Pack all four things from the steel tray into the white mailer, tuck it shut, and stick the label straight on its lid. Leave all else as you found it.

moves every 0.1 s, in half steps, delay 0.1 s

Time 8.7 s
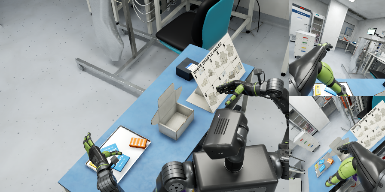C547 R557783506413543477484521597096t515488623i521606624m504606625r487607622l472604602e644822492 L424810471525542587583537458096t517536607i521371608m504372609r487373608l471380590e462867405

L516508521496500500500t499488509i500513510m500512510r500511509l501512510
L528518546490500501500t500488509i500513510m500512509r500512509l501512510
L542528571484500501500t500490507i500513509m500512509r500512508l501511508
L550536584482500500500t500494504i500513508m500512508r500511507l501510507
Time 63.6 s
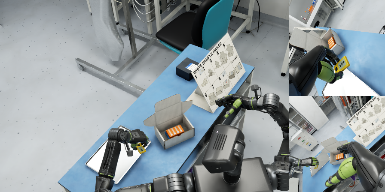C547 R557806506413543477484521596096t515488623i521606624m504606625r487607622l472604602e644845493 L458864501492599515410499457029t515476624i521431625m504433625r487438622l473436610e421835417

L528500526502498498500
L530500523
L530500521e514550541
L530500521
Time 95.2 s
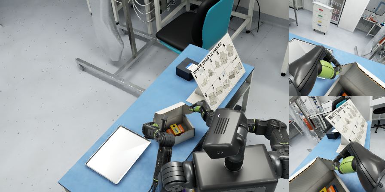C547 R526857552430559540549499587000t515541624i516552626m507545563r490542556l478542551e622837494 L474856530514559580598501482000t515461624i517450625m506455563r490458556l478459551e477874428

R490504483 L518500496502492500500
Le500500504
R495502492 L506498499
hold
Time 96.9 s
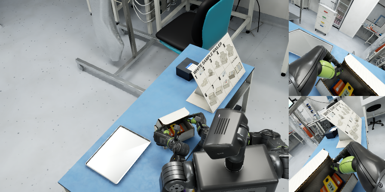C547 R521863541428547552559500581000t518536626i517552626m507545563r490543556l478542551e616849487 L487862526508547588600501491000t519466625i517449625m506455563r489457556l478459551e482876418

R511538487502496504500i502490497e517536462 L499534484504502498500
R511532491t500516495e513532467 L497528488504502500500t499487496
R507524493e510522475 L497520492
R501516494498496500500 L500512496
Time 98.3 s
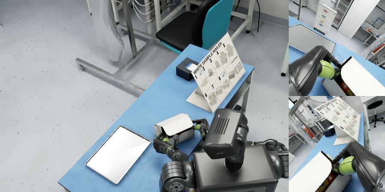C547 R524872538426542552557500582002t516533625i518554626m507545563r490543556l478542551e620857478 L486871522509542590599500489000t516465625i518450625m506455563r489457556l478459551e482875408

Rt500496499i497515498m500498505r500498507l501498506
Rt500501500i499504501m499500505l501499504
Rt500502500i500497501m499501505r500501503l500500503 Lt501487496i500508497
Rr500500502l500500502
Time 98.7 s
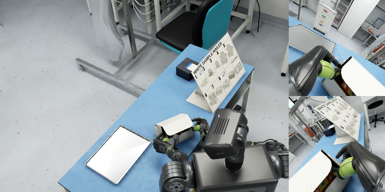C547 R524873538426543551557500582017t515525624i515571624m507543569r490541562l478539556e620857478 L486871522510542590599500489000t516465625i518450625m506455563r489457556l478459551e482875408

Rt500501500i500497500
R502498498
R507496489r500499501l501500501
R512494477
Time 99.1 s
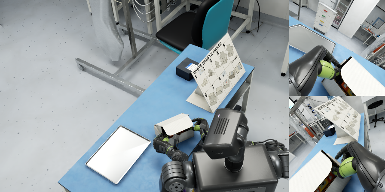C547 R524872538426543551557500582014t515526624i515567625m506544574r490541565l478539559e620857478 L486871522510542590599500489000t516465625i517450625m506455563r489457556l478459551e482875408

R519492468r500500501
R529490463
R548490474e549496488
R565488490500498498500e566484492
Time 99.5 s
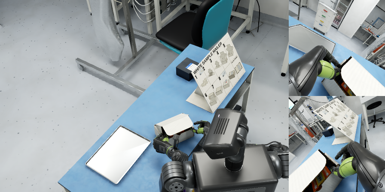C547 R529871531425543551557500582014t515526624i515567625m506544574r490540566l479539559e624859475 L486871522510542590599500489000t516465625i517450625m506455563r489457556l478459551e482875408

R561470505499484486500e574458516
R541450510495468470500e568430540
R513432515492456461500e548404562
R491422517492450455500e527386574
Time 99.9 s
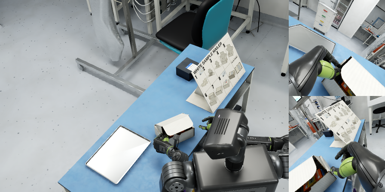C547 R540866532425552542547496588014t515526624i515567625m506544574r490540566l479539559e639850478 L486871522510542590599500489000t516465625i517450625m506455563r489457556l478459551e482875408

R481420516490448451500 L500500498
R475424510489448449500
R452436502490448451500
R425454495490450455500
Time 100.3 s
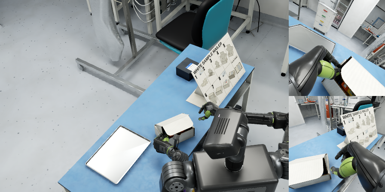C547 R536850535443581509504492600014t515526624i515567625m506544574r490540566l479539559e640825493 L486871522510542590599500489000t516465625i517450625m506455563r489457556l478459551e482875408

R407476488492458461500e398428547
R400492483493464466500e389448534
R398500481493468470500e382458523
R400500481496470472500 Le502500500
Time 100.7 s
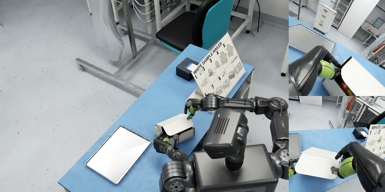C547 R517847532468594489472502596014t515526624i515567625m506544574r490540566l479539559e620809504 L486871522510542590599500489000t516465625i517450625m506455563r489457556l478459551e482875408

R416498483496476478500
R439498487497482484500
R471502493499490492500
Li501506498
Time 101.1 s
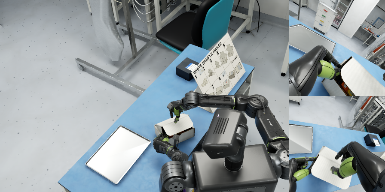C547 R501847528486597482457510590014t515526624i515567625m506544574r490540566l479539559e597803504 L486871522510542590599500489000t516466625i517451625m506455563r489457556l478459551e483875408

hold
hold
R506514499502502500500t500494500i500506500
R512530501502504500500t500488500i500512500
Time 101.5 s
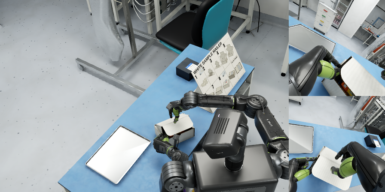C547 R501847528486598483457509590014t515526624i515567625m506544574r490540566l479539559e596802504 L486871522510542590599500489000t516465625i517450625m506455563r489457556l478459551e482875408

R514534499500506500500
R512528499
R506522497
R502518498498500500500
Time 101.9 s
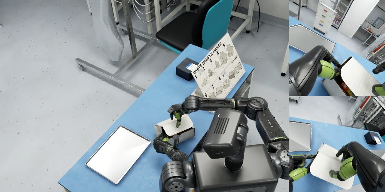C547 R503854529486598484460509591032t515515624i515579625m506544574r490540566l479539559e598806504 L486871522510542590599500489000t516465625i517450625m506455563r489457556l478459551e482875408

R502510498
hold
R502498498
Lt499486496
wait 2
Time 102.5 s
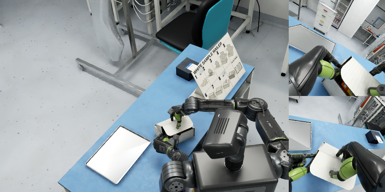C547 R503857529486597483460510591032t515515624i515579625m506544574r490540566l479539559e598808504 L486871521510542590599500489000t516466625i517449625m506455563r489457556l478459551e482875408

Lt500493498i501504499
Lt501500500i500501500
Lt500502500i499498501
Lt500504500i499496501
Lt499509499i498484501m500501503r500501502l500501502
Lt499512499i498480499m500501506r501504503l501503503
Lt499505499i499487499m500501504r500501505l501502505
Lt500499500i500496499m500500506r500501503
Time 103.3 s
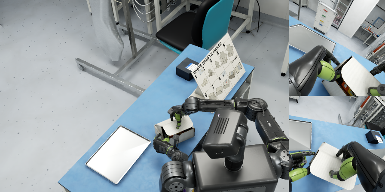C547 R503857529486597483460510591032t515515624i515579625m506544574r490540566l479539559e598808504 L486871522510542590599500489013t516475625i515436626m506456566r490459558l478460553e482875408

Li500502500m500500505r500499505
Lm500500505l500500502
L503496494
L509494485m500500502r500500502l500500502
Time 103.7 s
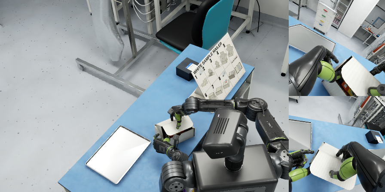C547 R503857529486597483460510591032t515515624i515579625m506544574r490540566l479539559e598808504 L486871522510542590599500489014t516474625i515433625m506457572r490459563l479461557e482875408

L512492475
L515490467l501500502
L503492464498512502500r500501501
L481490468496534502500e395458453
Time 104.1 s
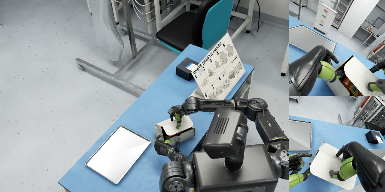C547 R503857529486597483460510591032t515515624i515579625m506544574r490540566l479539559e598808504 L488870517510542590599500489014t516474625i515433625m506457574r490459565l479461559e484874403

L461486473496552504500e337422452
L454486480494560505500e316384462
L461488495494564505500e325360491
L478488520494564505500e348356534
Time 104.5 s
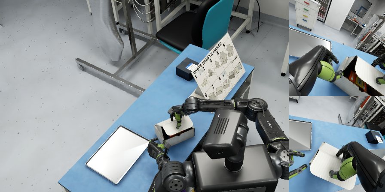C547 R503857528486597483460510591032t515515624i515580625m506544574r490540566l479539559e598808504 L482868511537546580590502457014t516474625i515433625m506457574r490460566l479461560e454859394

L489492539494562505500
L494494549494558505500
L496496547494550505500
L495496533496536504500
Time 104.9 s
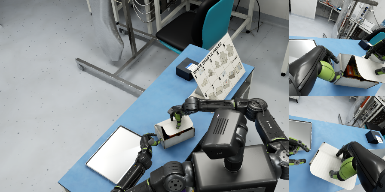C547 R503857529486597483460510591032t515515624i515580625m506544574r490540566l479539559e598808504 L480868517568550553561501421014t516474625i515433625m506457574r490460566l479461560e428831406

Ri499499500 L496496520498526502500
L499498514498520502500
L497496510498514502500
Ri500499500 L496496504
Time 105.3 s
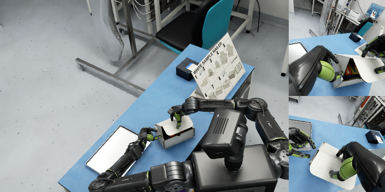C547 R503857529486597483460510591033t515514624i514580625m506544574r490540566l479539559e598808504 L480868522577553536542500409014t516474625i515433625m506457574r490460566l479461560e422818418

hold
hold
hold
Ri501499500
hold
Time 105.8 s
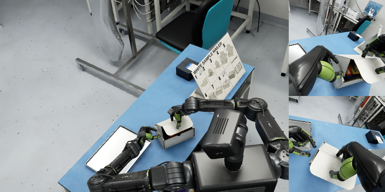C547 R503857529486597483460510591033t515514624i515580625m506544574r490540566l479539559e598808504 L479868523578553533539500408014t516474625i515433625m506457574r490460566l479461560e422815420

L504498498
Ri500498500
L504498498
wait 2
L516508501t500505500i500494500
L527518506t500507500i500493500
L520522504i500494500
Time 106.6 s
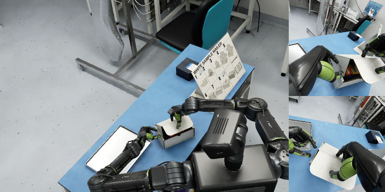C547 R503857529486597483460510591032t515514624i515579625m506544574r490540566l479539559e598808504 L480869523578553533539500408015t516475625i515432625m506457574r490460566l479461560e422817421

R502498498502500500500 L508520499
R502500496512502503500 L502516498
R501500494523502508500 L502512498
R502504498531502513500
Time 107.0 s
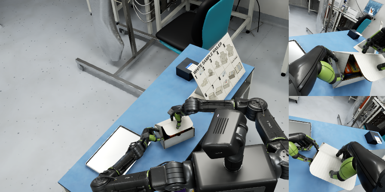C547 R503857529485598485460508591032t515514624i515579625m506544574r490540566l479539559e599808504 L483873524578553533539500408024t515480625i515426625m506457574r490460566l479461560e424822422

R502510502536502517500i500501500 Lt498500500
R501514506536500517500 Li499500500
R499518510529500513500
R495522516e498516496 Lt497500500
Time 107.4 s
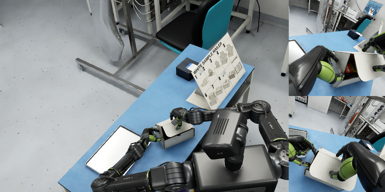C547 R502858529475597507461483591033t515513625i515579625m506544574r490540566l479539559e603813504 L483874524578553533539500408024t517480625i516426625m506457574r490460566l479461560e424822422

R492526523502500500500
R489526531485500493500t500503500 Lt496501499
R489524533475500488500
R492514523481500492500 L502504498
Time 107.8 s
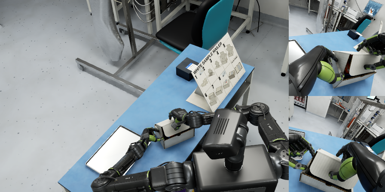C547 R500864534473596512461478589036t515511625i515579625m506544573r490540566l479539559e601815503 L483874524578553533539500408024t516480624i515425626m506457574r490460566l479461560e424822422

Rt500506500 Li499500500
Rt500507499 Lt496500500
hold
Rt500507499 L502498498500500500500
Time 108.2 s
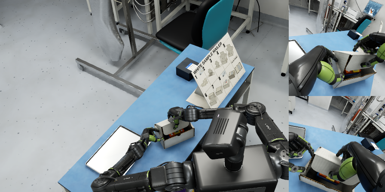C547 R499866536477597503460488591035t515512625i515579625m506544574r490540566l479539559e597814503 L483874524578553533539500408025t516481624i515426625m506457574r490460566l479461560e424822422

Rt500506500 Lt495500500
hold
hold
L502498498t496500500
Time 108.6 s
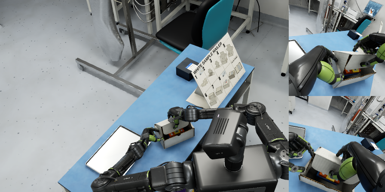C547 R499866537477597504460487591033t515514624i515579625m506544574r490540566l479539559e597814503 L483873524578552533539500408025t515481624i515426625m506457574r490460566l479461560e424822422

hold
Li501500500
hold
Rt500504500i500501500r500499500 Lt496501500i500499500
R505502492508500503500i500502500 Lt497502500i500498500
R510506479521498510500t500503500 Lt497503500
R514508473521498510500
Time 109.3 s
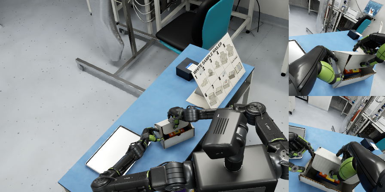C547 R499866536476597506460485591033t515514624i515580625m506544574r490540566l479539559e598814503 L483873524578552533539500408025t515481624i515425626m506457574r490460566l479461560e424822422

R512508475513500507500
R509506483
R507508485t500503500
R507502485485500493500 L502496498t497503500
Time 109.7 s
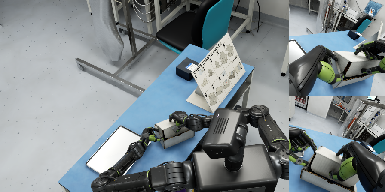C547 R501868532471595515460474588034t515513625i515581625m506544574r490540566l479539559e603819502 L483873524578553533539500408026t515482624i515424626m506457574r490460566l479461560e424822422

R507492483467500485500 L502492496500500502500
R506492481467500485500t500499500i500498500e482468506 L500484496t497503500
R508504479t500497500i500496500r500501500e492484503 L495476494t499500500
R508516481494500499500 L489470491t502499500
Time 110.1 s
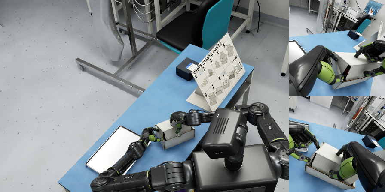C547 R502867529479598499459493591034t515516625i515584625m506544574r490540566l479539559e601815503 L482872524578553533539500408029t512484624i515424626m506457574r490460566l479461560e423821421

R509524485i500495500 L481464488t503498500
R507526489 L477466486
R505526493i500494500 L477474486
R504524496 L485484489
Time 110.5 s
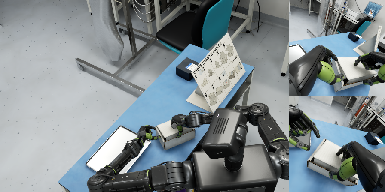C547 R503871526480598496459495591036t515513625i515583625m506544574r490540566l479539559e601816503 L478866522578553534539500408028t515483624i515424626m506457574r490460566l479461560e421813419

R504522498 L495492494
R504518496 L502496496
R505514492i500496500
R507514487 L502498498
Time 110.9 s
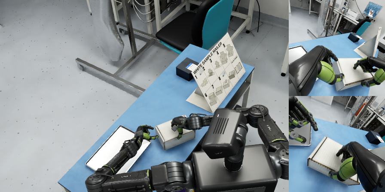C547 R503874526479598497459495591034t515513625i515580625m506544574r490540566l479539559e602819502 L476864521578553533539500408027t515483624i515424626m506457574r490460566l479461560e421810418

R511514483
R512514479
R512514479i501491500
R510514481i501489500
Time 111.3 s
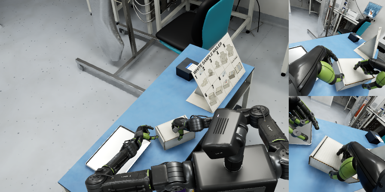C547 R504875524479598498459493591037t515513625i515585625m506544574r490540566l479539559e603819502 L476864521578553533539500408027t515483624i515424626m506457574r490460566l479461560e421810418

Ri501488500
Ri500487500
Ri500486499
Ri500485499
hold
R505512493t500506500i500488500 L500496498502502502500t500495500i500505500
